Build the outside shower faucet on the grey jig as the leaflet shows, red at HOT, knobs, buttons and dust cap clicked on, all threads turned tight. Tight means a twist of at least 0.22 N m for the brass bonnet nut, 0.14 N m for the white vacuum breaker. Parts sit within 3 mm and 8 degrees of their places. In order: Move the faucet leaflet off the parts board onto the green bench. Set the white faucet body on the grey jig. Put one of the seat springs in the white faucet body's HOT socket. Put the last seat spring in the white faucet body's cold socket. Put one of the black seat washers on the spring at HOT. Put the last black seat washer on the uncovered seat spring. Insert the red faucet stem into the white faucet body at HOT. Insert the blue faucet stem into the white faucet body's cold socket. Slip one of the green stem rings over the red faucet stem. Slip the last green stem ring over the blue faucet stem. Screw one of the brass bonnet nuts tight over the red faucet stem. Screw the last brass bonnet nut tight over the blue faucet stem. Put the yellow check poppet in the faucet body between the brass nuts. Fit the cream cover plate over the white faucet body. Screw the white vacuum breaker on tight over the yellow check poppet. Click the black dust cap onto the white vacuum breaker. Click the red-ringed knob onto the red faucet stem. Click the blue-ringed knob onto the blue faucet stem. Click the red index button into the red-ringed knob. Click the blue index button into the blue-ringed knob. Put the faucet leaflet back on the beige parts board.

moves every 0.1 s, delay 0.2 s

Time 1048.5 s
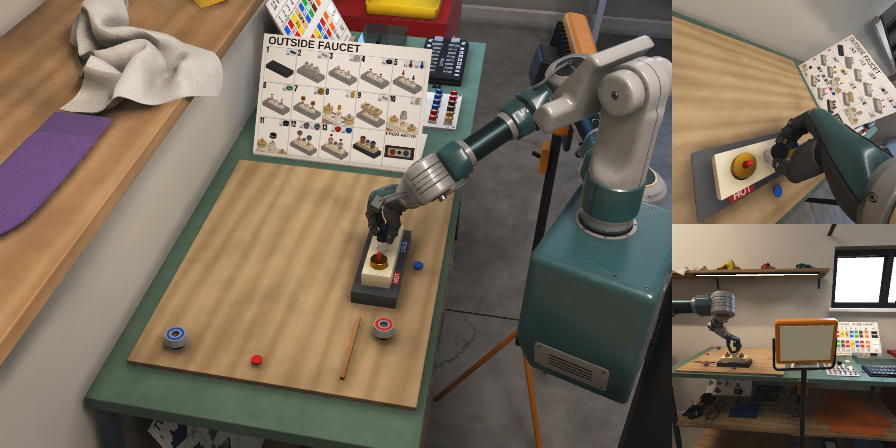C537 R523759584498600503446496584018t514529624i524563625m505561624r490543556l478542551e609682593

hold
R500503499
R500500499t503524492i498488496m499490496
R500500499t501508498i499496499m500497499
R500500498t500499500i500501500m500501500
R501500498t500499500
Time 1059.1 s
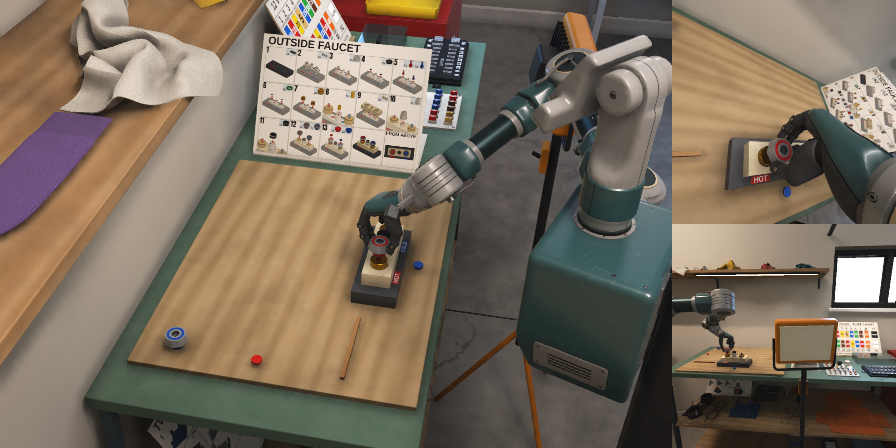C537 R520756572497600502426497567034t515523624i524572625m506572625r490543556l478541551e609680593

R501504498
R501504499
R501504499
R500505498
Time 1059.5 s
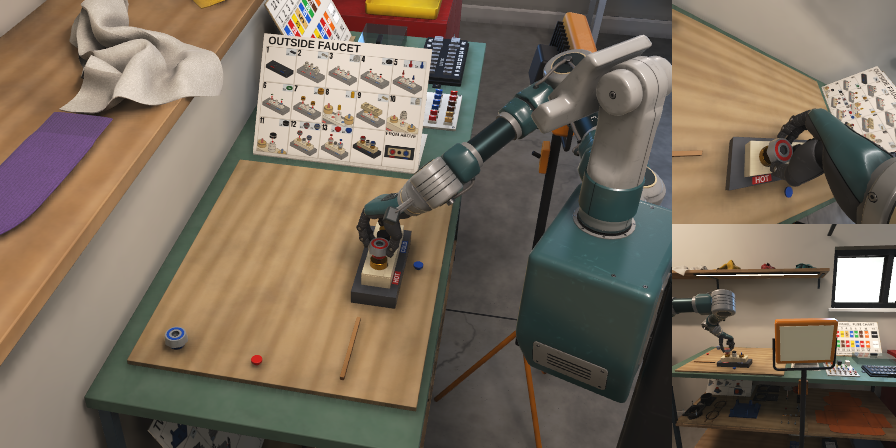C537 R520757572497600502425497567034t515523624i524572625m506572625r490543556l478541551e609680593

R500505498
R501507499
R501508499
R501510499
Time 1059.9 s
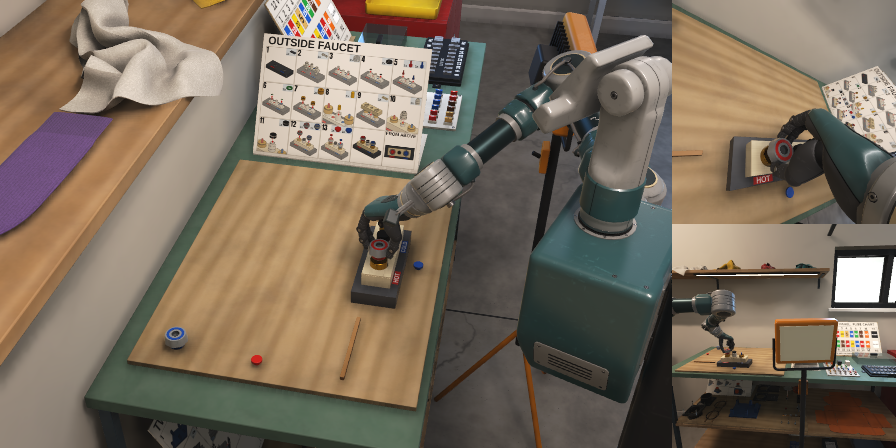C537 R520758572497600502425496567034t515523624i524572625m506572625r490543556l478541551e608681593

R501511499
R502513499
R500500500500500500500
R500500499500500499500
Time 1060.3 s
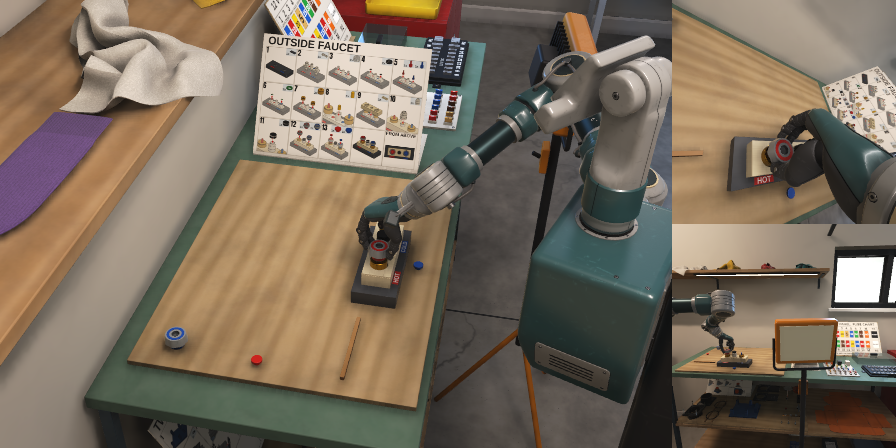C537 R520758572496600502425496567034t514522624i524572625m506572625r490543556l478541551e608681593

hold
hold
hold
hold
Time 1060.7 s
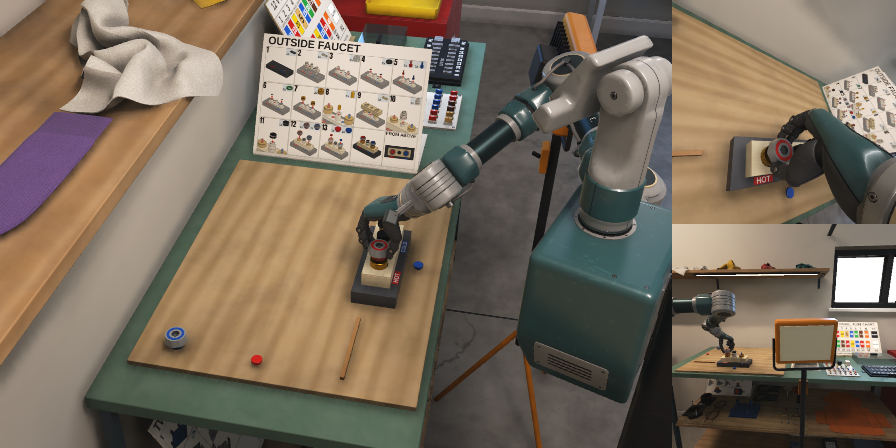C537 R520758572497600502425497566034t515522624i524572625m506572625r490543556l478541551e608681593

R500499499
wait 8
R501500499t502520495i499491498m500490497
R501501499t500502500i500499500m500499500
R501502499t500499500i500501500m500501500
Rt500499500i500501500m500501500
Rt500499500i500502500m500502500
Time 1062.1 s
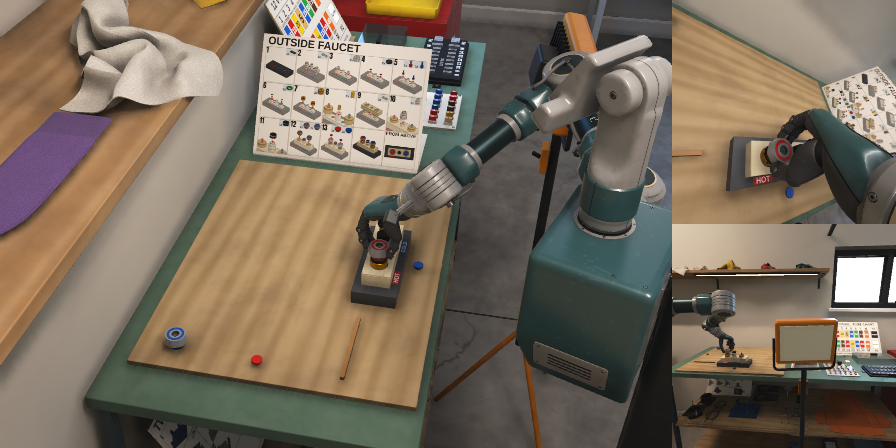C537 R520758572497600502425497566038t515520625i524573625m506573625r490543556l478541551e608681593

Rt500498500i500502500m500502500
R501500498t500492500i500508500m500507500r500499502l500499501
Rt500493500i500507500m500505500r500500504l501498505
Rt500496500i500503500r500499504l500499504
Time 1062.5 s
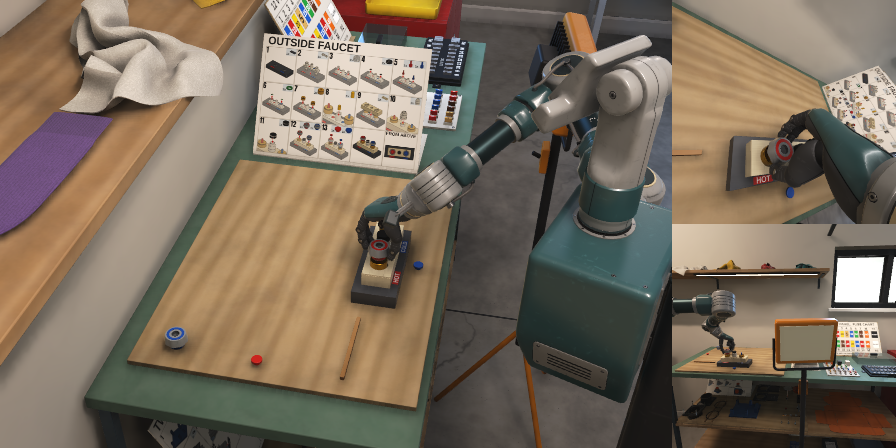C537 R520759572497600502425497567044t515517625i524577625m506576625r490543557l478541551e608681593

Ri500499500r500497504l501499503
Rt500501500r500498504l500500502
Rr500499505
R500496499l500500502
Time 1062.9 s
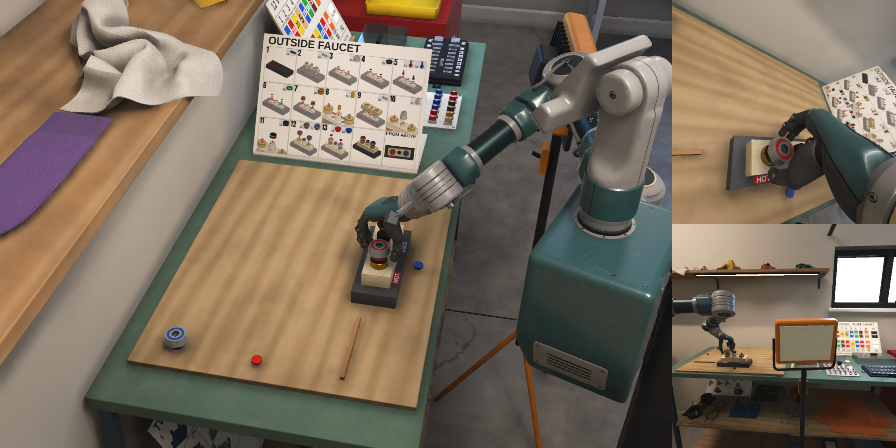C537 R520759572497600502425497567051t515513625i524580625m506579625r490540562l478539556e609681593

R500488499
R500481498l501500502
R500478498
R500482498
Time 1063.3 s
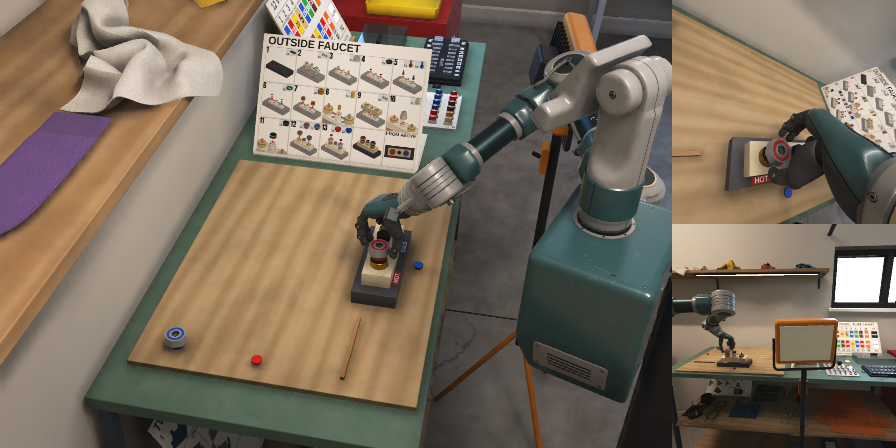C537 R520755572497600502425497566051t515514625i524579625m506580625r490540566l478539558e610680593

R500490499l500500501
hold
hold
hold
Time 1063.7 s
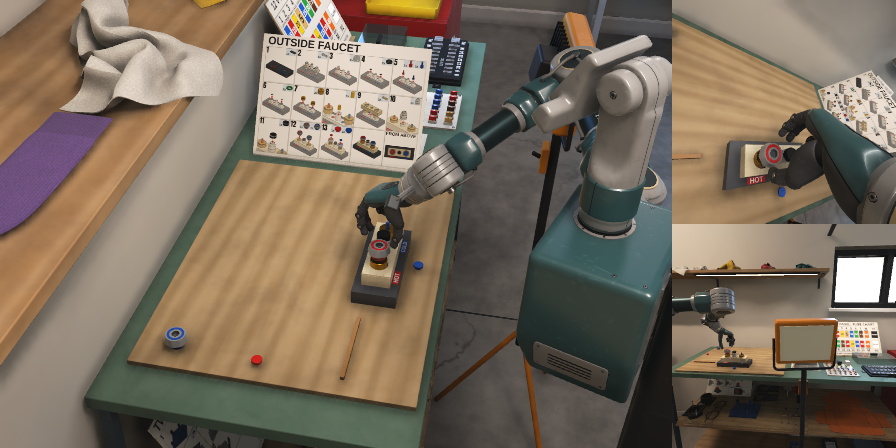C537 R520750572497600502425497566051t515514625i524579625m506580625r490540566l478539559e611678593

hold
B500502503
B501508515
B501517532
B502527550
B502534563
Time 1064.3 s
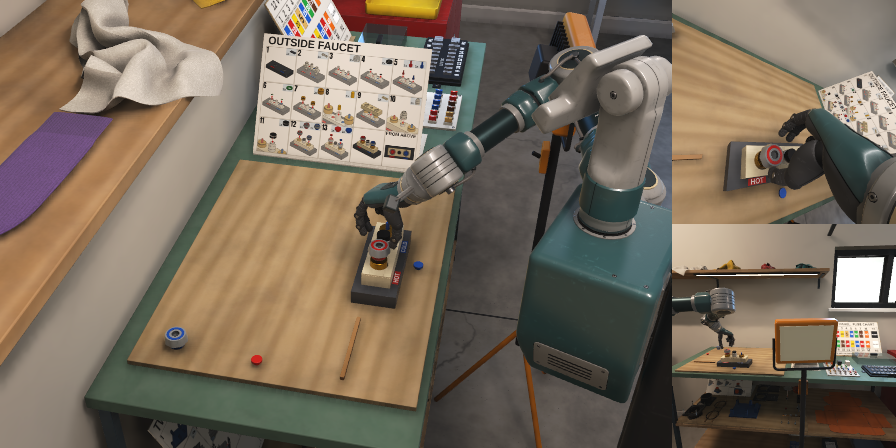C537 R518750569497600502424497565051t515514625i524579625m506580625r490540566l478539559e604678591

B502538571
B501538572
B501536567
B501530556
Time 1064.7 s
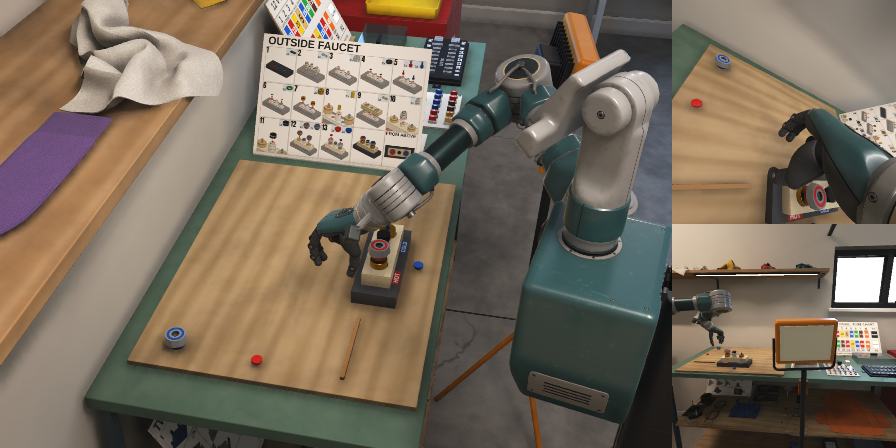C537 R492750541497600502414497550051t515514625i524579625m506580625r490540566l478539559e572678577

B501522542
B501512524
hold
hold
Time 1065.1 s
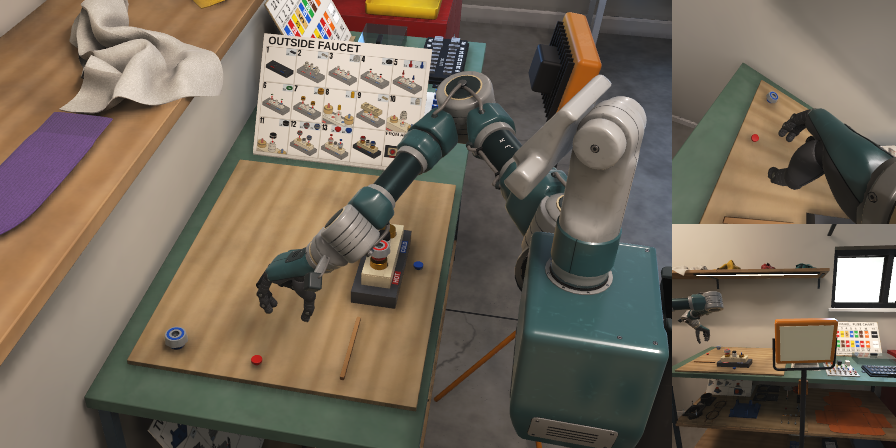C537 R476750514497600501407497537051t515514625i524579625m506580625r490540566l478539559e554678565

hold
hold
hold
hold
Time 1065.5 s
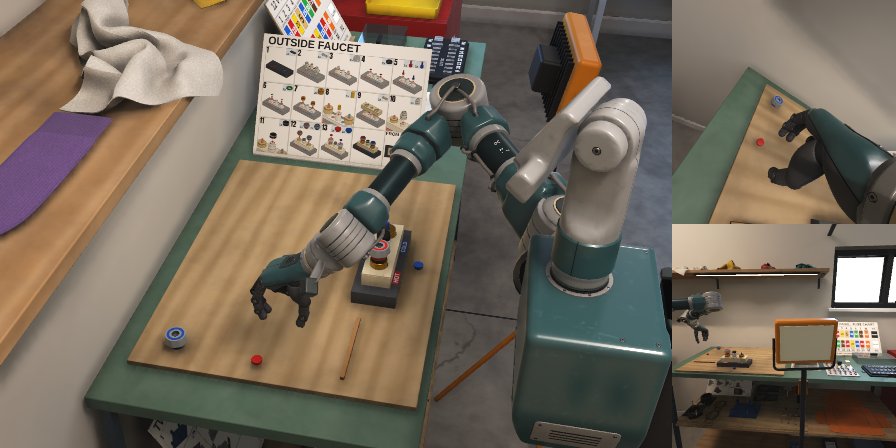C537 R476750515497600501407497537051t515514625i524579625m506580625r490540566l478539559e554678565

hold
hold
R492501501500502500500t500499500i500502500m501502500
R482503504500504500500
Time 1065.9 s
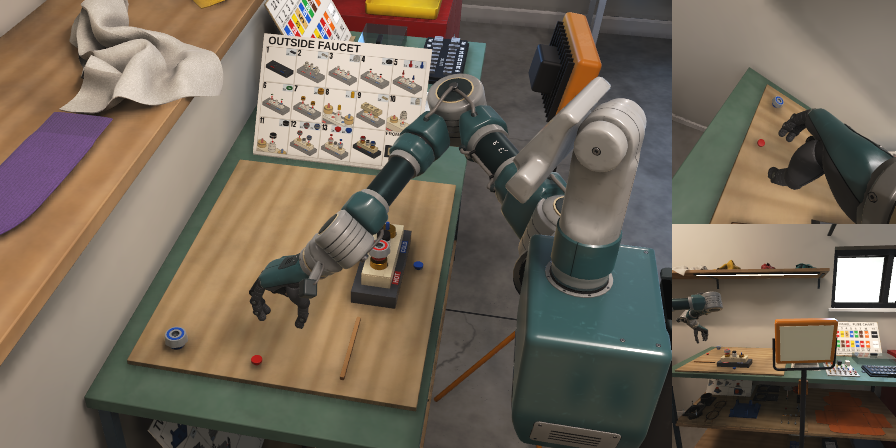C537 R476750514497600501407497536051t515514625i524579625m506580625r490540566l478539559e553678565

R471505507500507499500
R465506509500510499500t500499500
R458507511500513499500
R454508513500516499500
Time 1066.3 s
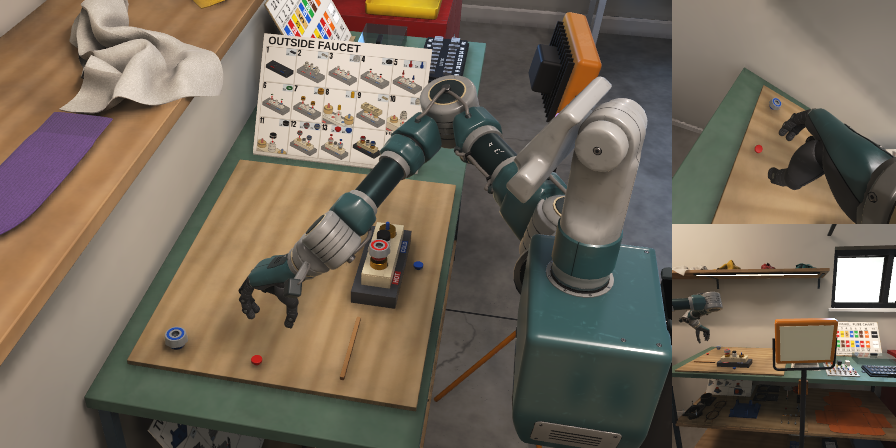C537 R467752516498600501410498543053t515513625i524581625m507581625r490540566l478539559e545678562

R451509514500516499500e460503476
R451509513500515500500
R454509512500511500500
R459511512500506500500
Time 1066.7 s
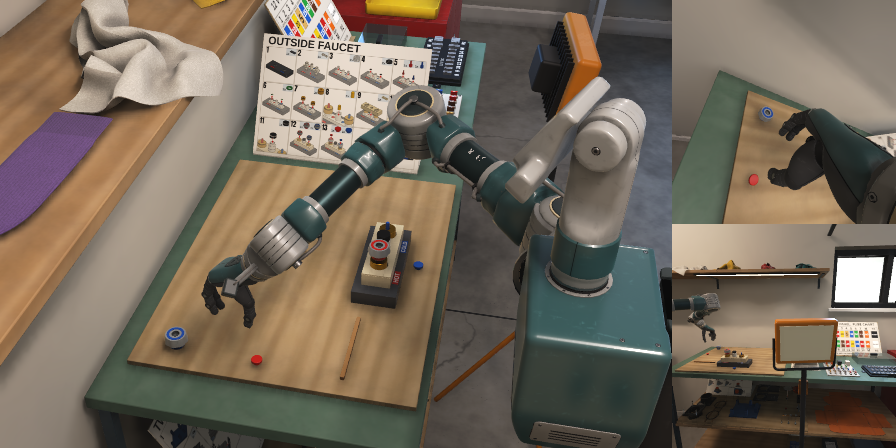C537 R448755522500600500421500561054t515513625i524581625m507581625r490540566l478539559e530680553

R465512511
R471515510501501501500
R479518507
R486519506
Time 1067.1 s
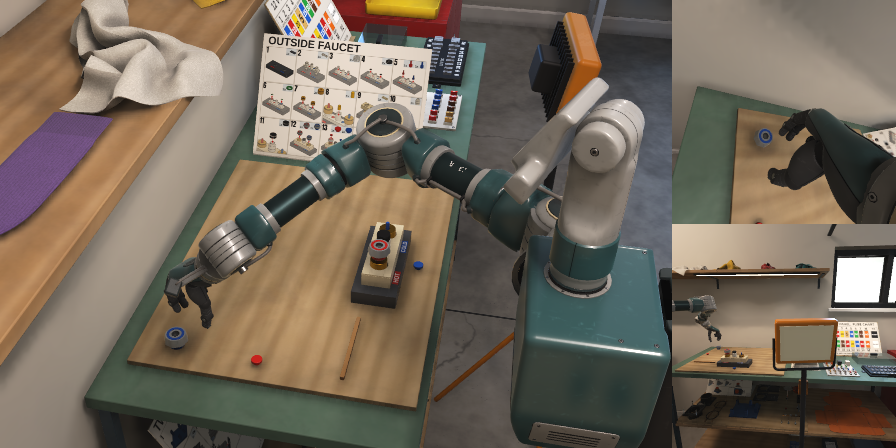C537 R431760526501600499426501567054t515513625i524581625m507581625r490540566l478539559e520684545

R493517504
R497514502
R499508500
hold
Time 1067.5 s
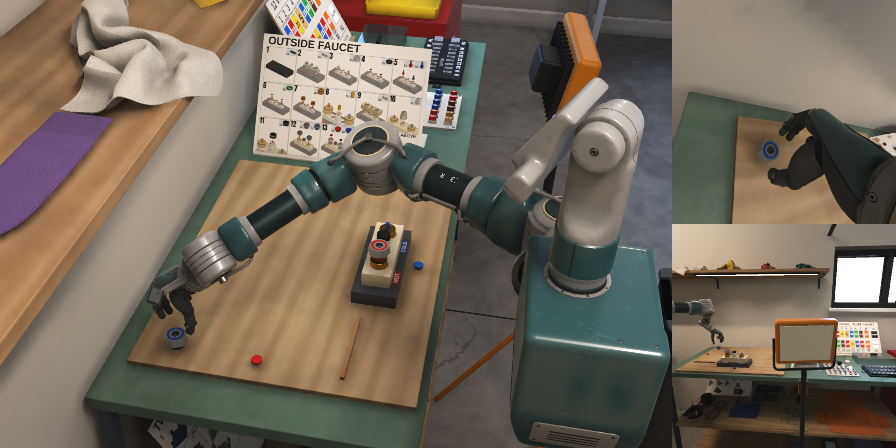C537 R426768529500600500426500567054t515513625i524581625m507581625r490540566l478539559e517689541

R501499499
hold
hold
hold
R499506500
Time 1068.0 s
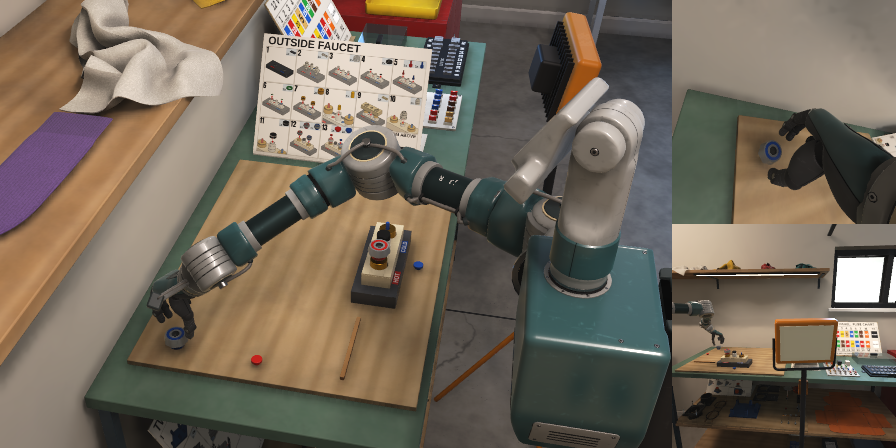C537 R425769529500600500426500567054t515513625i524581625m507581625r490540566l478539559e517689541

R498512500
R498516500
R498513500t500503500i500497500m500497500
R500512500t500505500i500495500m500495500
R501508499i500495500m500495500
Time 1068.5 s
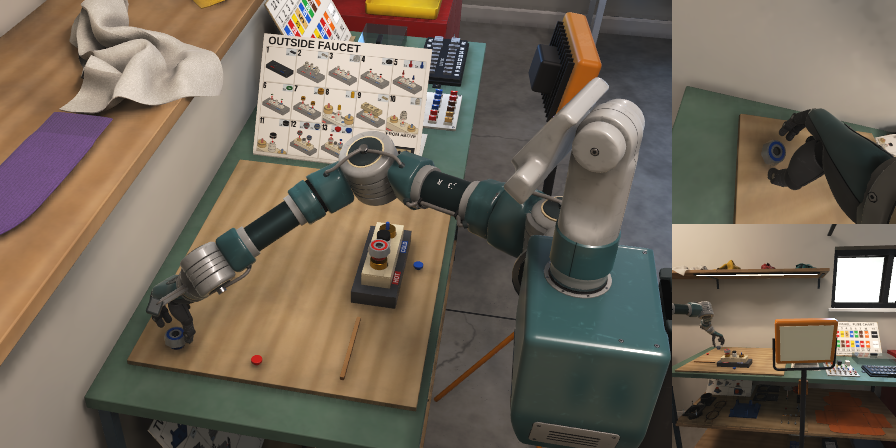C537 R424774529500600500426500567054t515513625i524581625m507581625r490540566l478539559e516693539

R501504498t500505500i500495500m500495500
Rt500504500i500495500m500495500
Rt500504500i500495500m500495500
Rt500505500i500496500m500495500
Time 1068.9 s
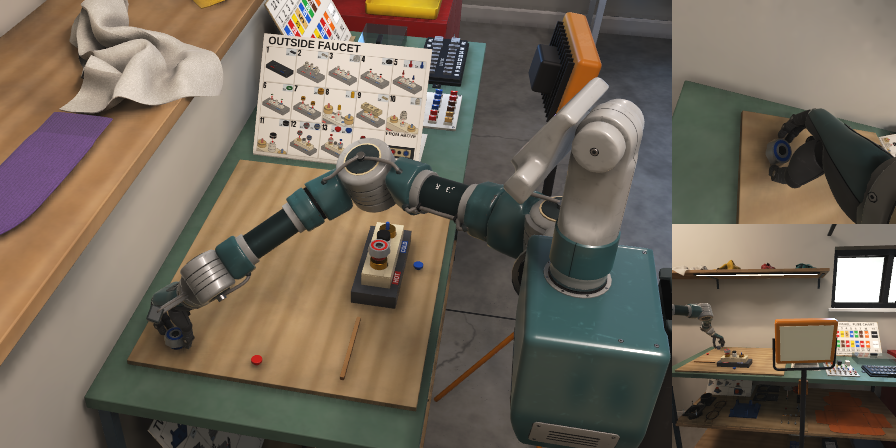C537 R424777529500600500426500567040t515519625i524574625m507574625r490540566l478539559e515694539

Rt500501500i499500500m500499500
Rt501508499i499497500m499497499r500500499
Rt501516496i499493498m499493497r500500497l501500498
Rt502521495i499490498m499490497
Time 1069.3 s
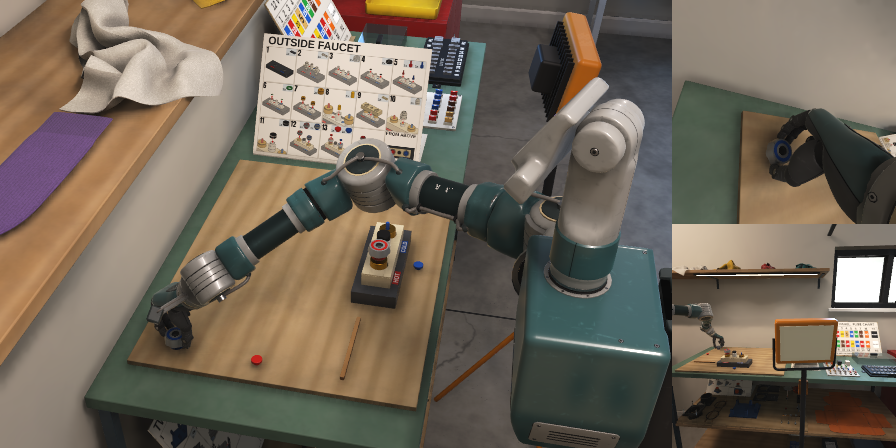C537 R424777529500600500426500567038t515519625i524573625m506572626r490540566l478539559e515694539

Rr500500497l501501497
Rt501520495i499489498m500489497r500500497
R501499499l501500498
Rr500500497l500500498
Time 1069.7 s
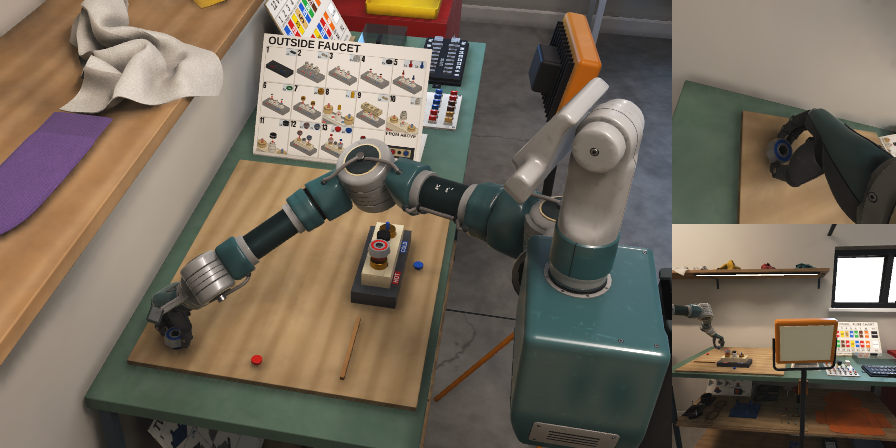C537 R424777529500600500426500567035t515521624i524572625m506571625r490540562l479540556e515694539

hold
R503496502m500490497r500501497l500500498
R508491507500502500500
R515488517500504500500r500501498l500501498
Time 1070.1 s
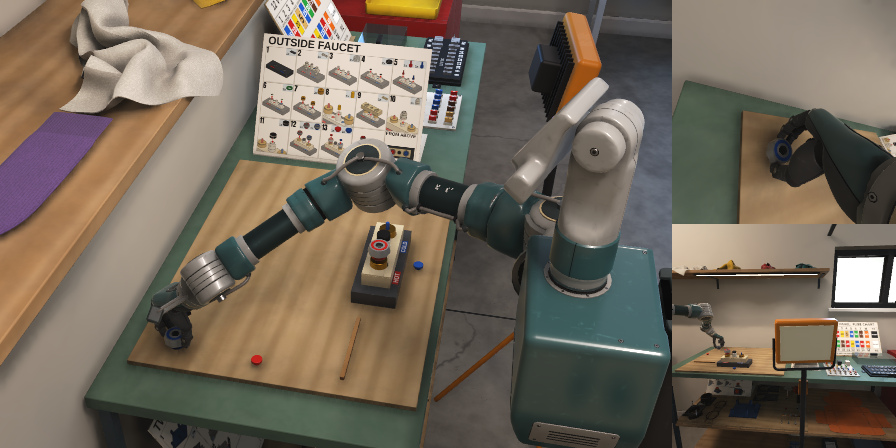C537 R424777530500600500426500567035t515521624i524572625m506571625r490540559l479540554e516694539

R522490526500506500500
R529493535500508500500
R534495540500510500500r500501499l500501499
R537494542500511500500
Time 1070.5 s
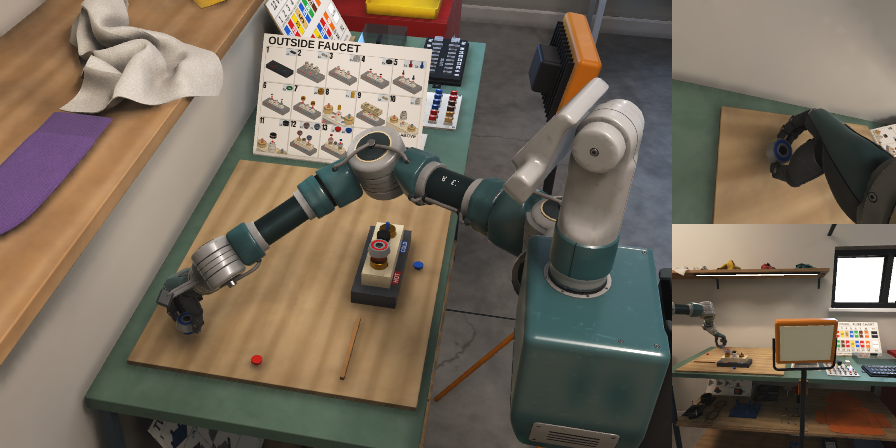C537 R432773540500600500432500573035t515521624i524572625m506571625r490541557l478541552e523691547

R538493541500512500500e528491522
R540491539500513500500r499501499e530491521
R542489537500514499500
R543488536500513499500
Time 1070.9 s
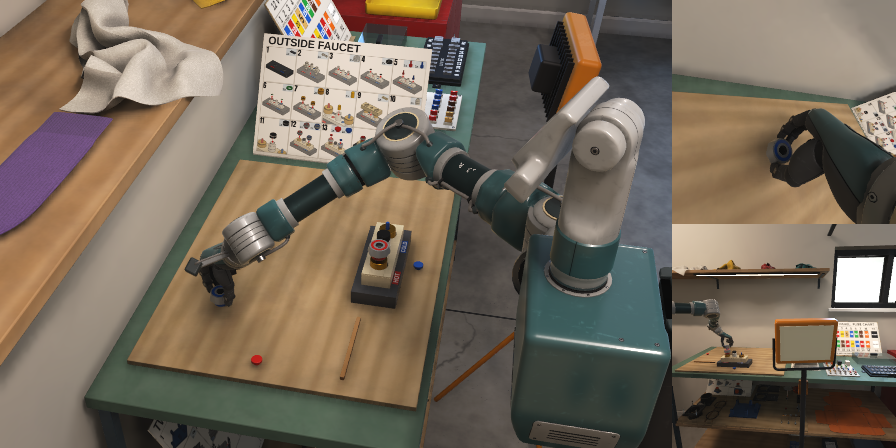C537 R446771557499600500445500583035t515521624i524572625m506571625r490542556l478542551e535687557

R543487535500513500500
R545485534500512500500
R546484531500511500500
R547483528500508499500
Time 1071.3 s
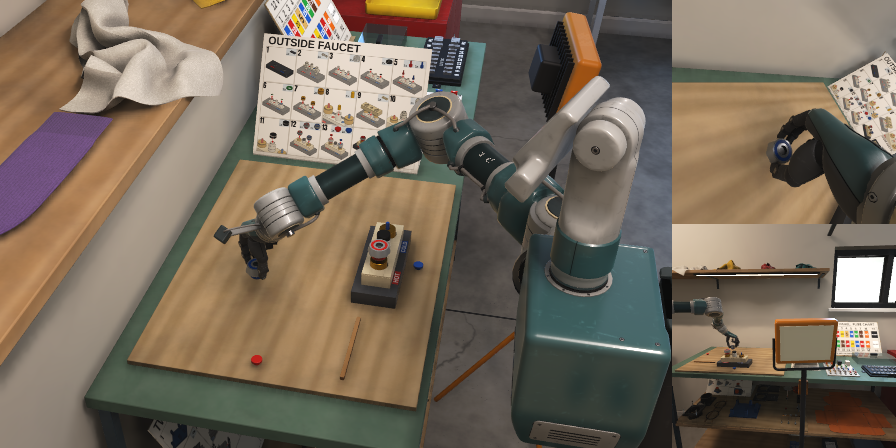C537 R464766572500600499461500592035t515521624i524572625m506571625r489543556l478542551e551685564

R548483525500505499500
R550482522
R552481518500501500500
R552480514
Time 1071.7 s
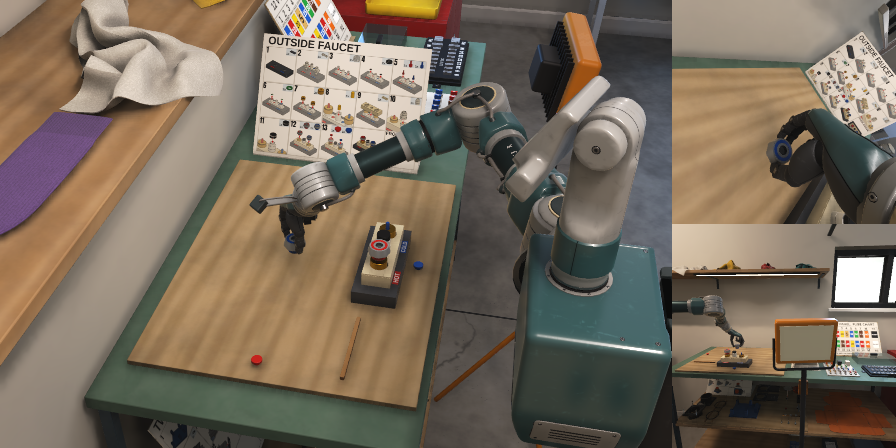C537 R483759584500600499468500595035t515521624i524572625m506571625r489543556l478542551e571684569

R552480512
R551481511
R549481511
R546484510e548512487
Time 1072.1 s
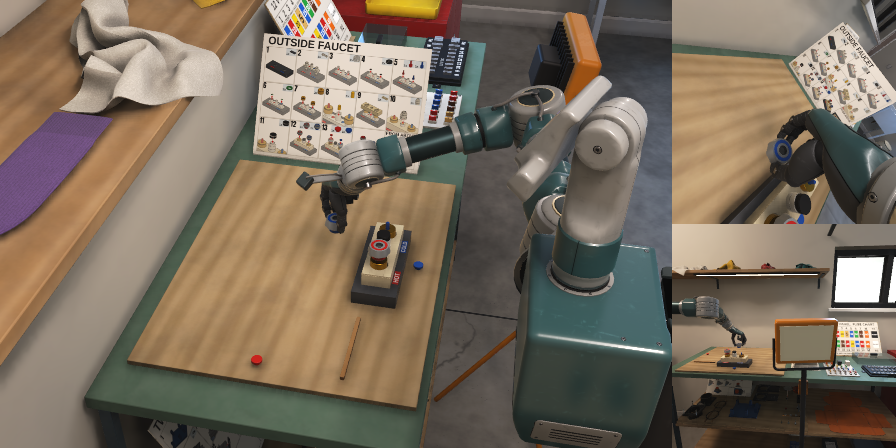C537 R504752590499600500468500595035t515521624i524572625m506571625r489543556l478542551e595687569

R541487509e542514486
R535493509
R529501509
R520508507
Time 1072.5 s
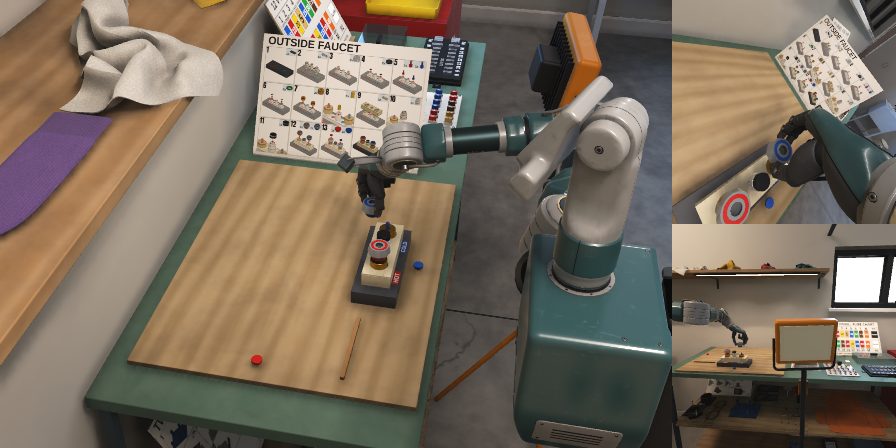C537 R522746595499600500468500595035t515521624i524572625m506571625r489543556l478542551e612691564

R510512505
R502511503
hold
R500501499
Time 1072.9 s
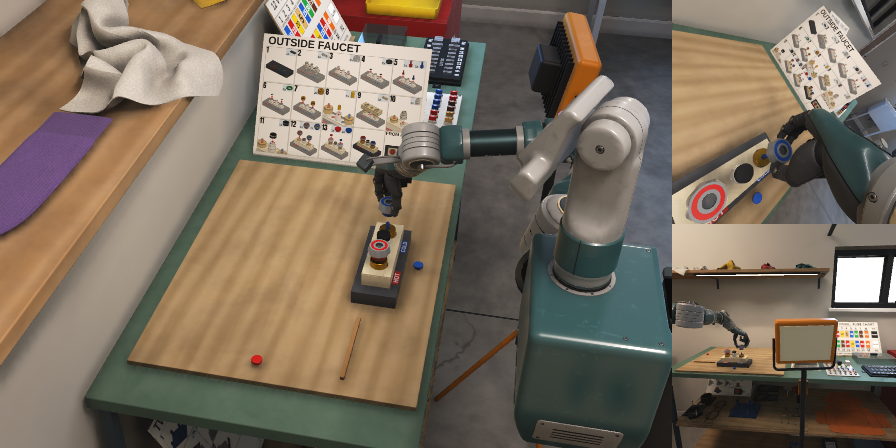C537 R525751598500600500468500595035t515521624i524572625m506571625r489543556l478542551e617692562

Rt500520495
hold
hold
hold
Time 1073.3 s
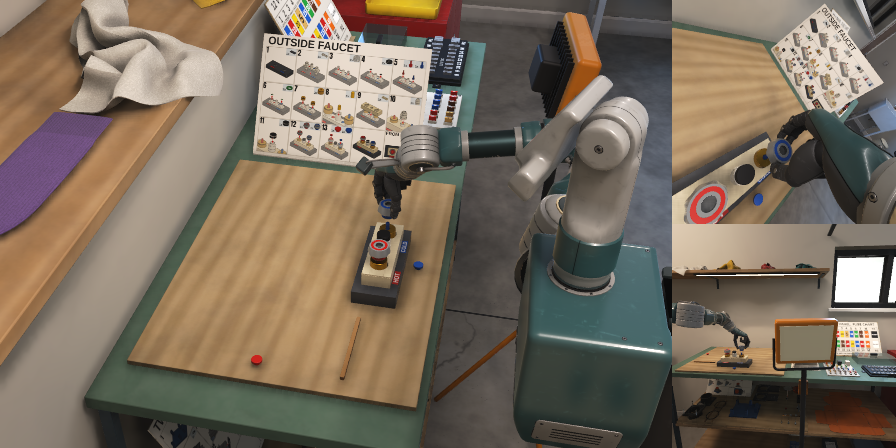C537 R525751598500600500468500595035t514521624i524572625m506571625r489543556l478542551e617692562

hold
R500500498t503529491i498485496m500485495
R500502497501500500500t504533489i498483495m500483494
R500504497502500500500t504534488i498482495
R500505497m499482493
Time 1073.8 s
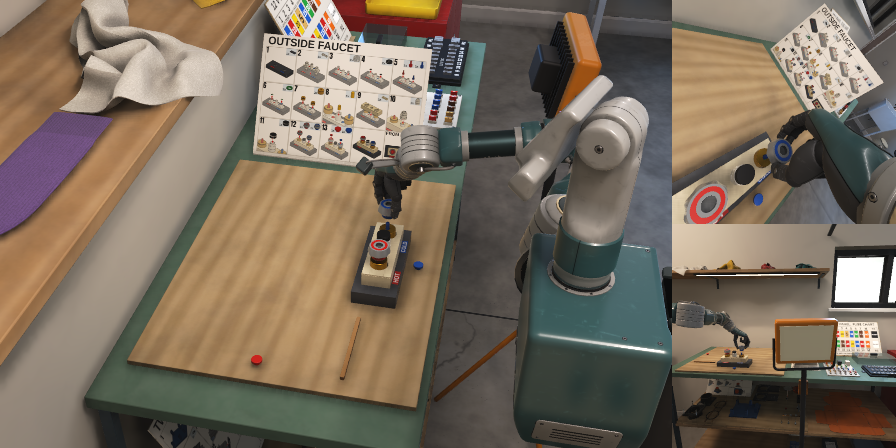C537 R525751597500600500468500595035t514522624i524571625m506571625r489543556l478542551e617692562

R500505498501500500500i497482495
R500505498
R501505499
R500503498
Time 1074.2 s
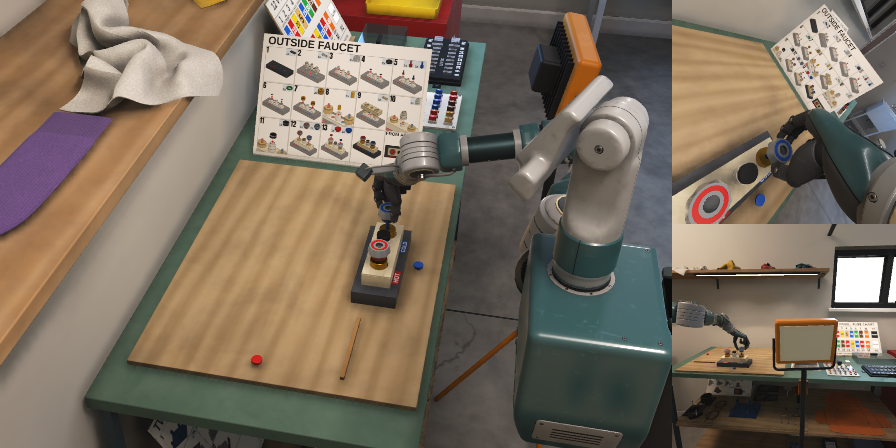C537 R525754597500600502468498595034t514522624i524571625m506571625r489543556l478542551e616692562

R500501498
R500500498
R501501498
hold
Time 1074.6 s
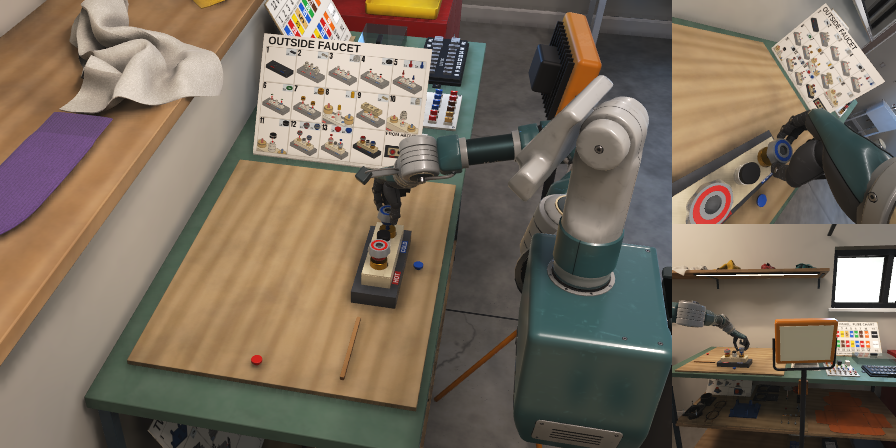C537 R525755597500600502469498595034t514522624i524571625m506571625r489543556l478542551e616691562

R502500499
R501500500
hold
R500500500
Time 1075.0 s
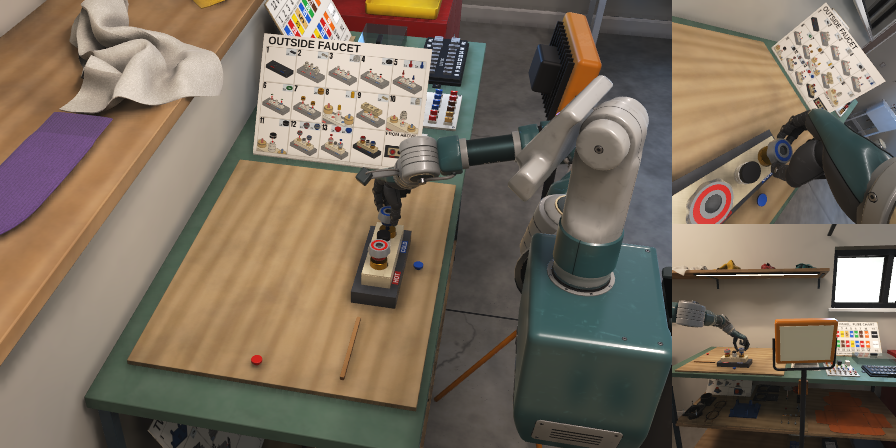C537 R525755597500600502468498595034t514522624i524571625m506571625r489543556l478542551e616691562

R500501499
R500502499
R501504499
R501504499
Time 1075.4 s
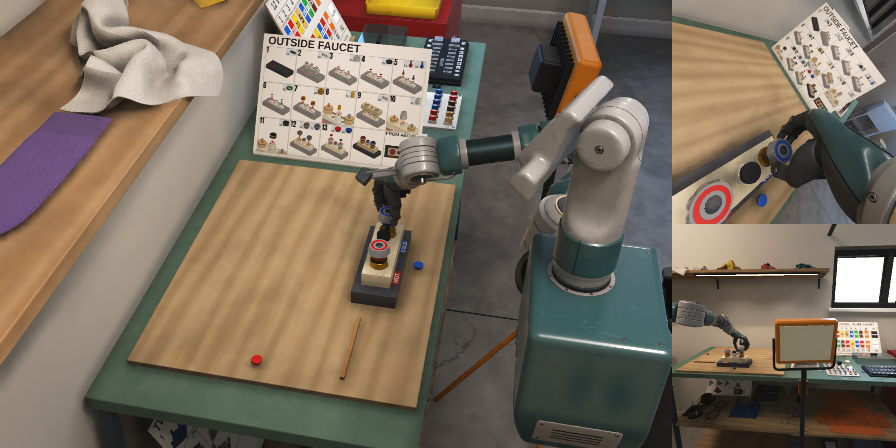C537 R525756597500600502468498595034t514522624i524571625m506571625r489543556l478542551e616691562

R501504499e499503500
R501504499
R501504499
R501505499
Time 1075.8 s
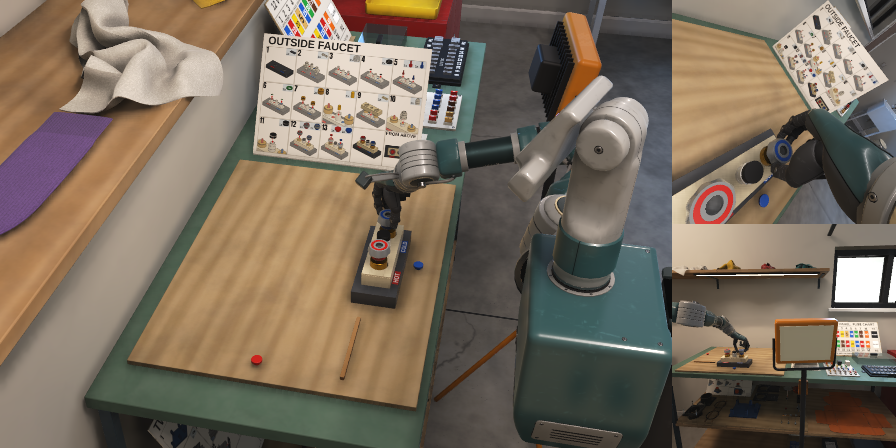C537 R525758597500600502468498595034t514522624i524571625m506571625r489543556l478542551e615692562

R501507499
R501508499t505534489m500483494
R501510499
R502511499
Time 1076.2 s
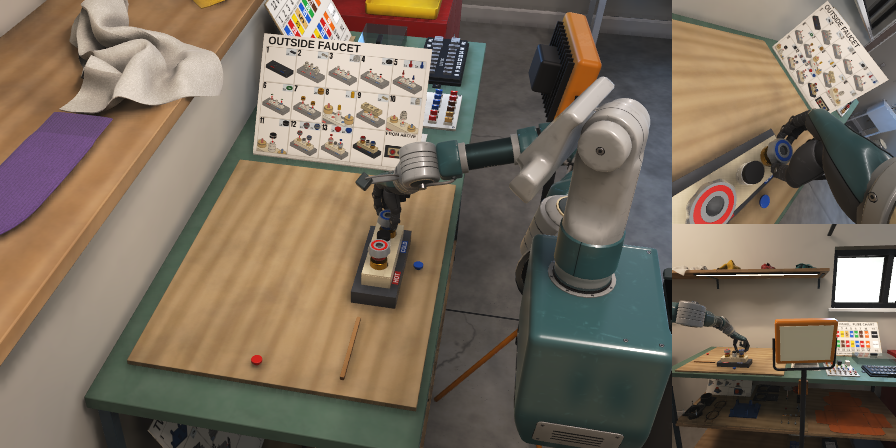C537 R525758597499600502468497595034t514522624i524571625m506570625r489543556l478542551e615692563

R502513499
R502514499
R500500500
hold
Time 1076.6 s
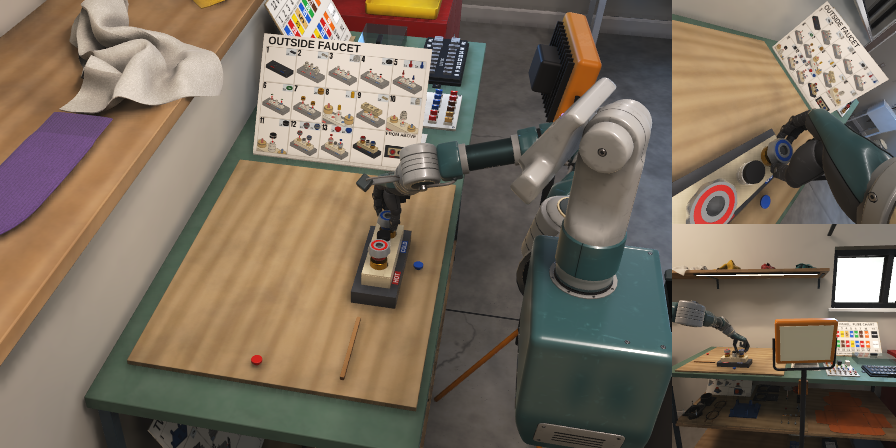C537 R525758597499600503468497595034t514521624i524571625m506570625r489543556l478542551e615691563

hold
Rt504536488i498484496
hold
hold
R500499499
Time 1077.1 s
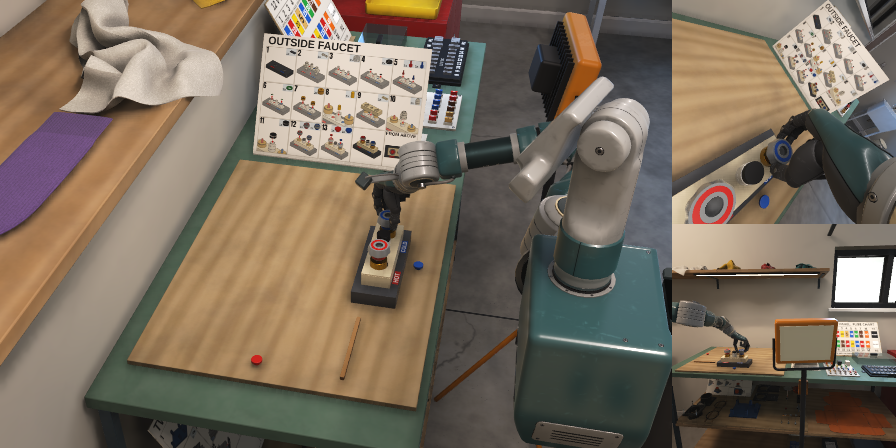C537 R525758597500600502468498595034t515521624i524570625m506570625r489543556l478542551e615691563

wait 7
Rt503528492i498488497m499488496
R501501498t501510498i499496499m500496499
R501502498t500499500i500501500m500501500
Rt500499500i500501500
R501502499t500498500i500501500m500501500
Rt500498500i500502500m500502500
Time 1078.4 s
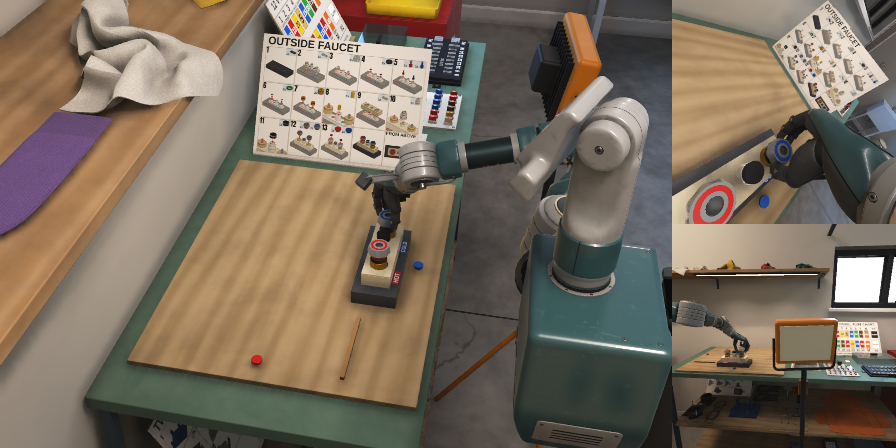C537 R525758597500600502469498595038t514519624i525572625m506572625r489543556l478542551e615691563

Rt500495500i500505500m500506500r500499501l500499501
Rt500494500i500508500m500507500r501497503
Rt501497500i499505500r500498506l500499503
Ri499502500l501498506
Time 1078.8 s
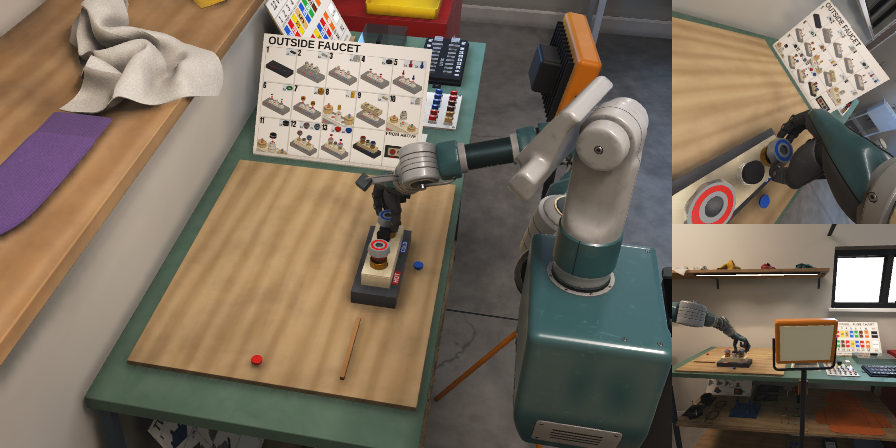C537 R525759597500600502469498595048t514514624i525578625m506577625r490541557l478541552e615691563

Rr500500503l501499504
Rt500501500r500500502
R501498498r500500502l500500502
R501493498r500500502
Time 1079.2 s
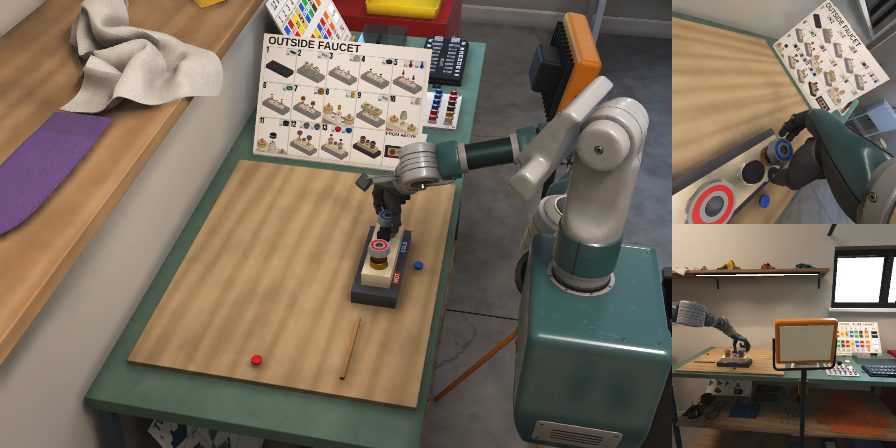C537 R525759597500600502469498595051t515514624i524580625m506579625r490540562l478540557e615691563

R501486499r500500502
R500479499r500500502l501500501
R500476499r500500502
R500478498
